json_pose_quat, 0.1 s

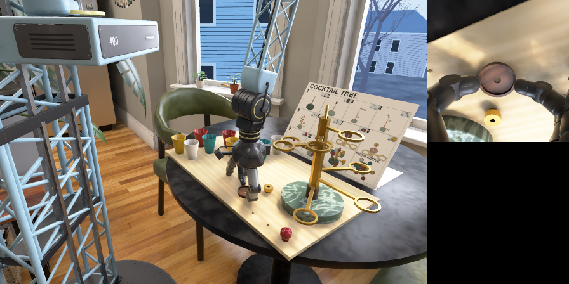R 463 166 25, 0 1 -100, -30 95 1, 46, tips 0 -36 160, 30 109 170, 0 33 160, -30 105 171. Base. Camera 452 -562 513, -11 91 -41, 99 12 -1
{"arm": {"position": [0.463, 0.166, 0.025], "rotation": [0.001, 0.151, -0.989, -0.006], "gripper": 0.046, "thumb": [0.000, -0.036, 0.160], "index": [0.030, 0.109, 0.170], "middle": [0.000, 0.033, 0.160], "ring": [-0.030, 0.105, 0.171]}, "base": [0.000, 0.000, 0.000]}

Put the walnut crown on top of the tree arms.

{"arm": {"position": [0.463, 0.165, 0.040], "rotation": [0.001, 0.151, -0.989, -0.001], "gripper": 0.031, "thumb": [0.000, -0.033, 0.158], "index": [0.030, 0.109, 0.169], "middle": [0.000, 0.029, 0.159], "ring": [-0.030, 0.100, 0.174]}}
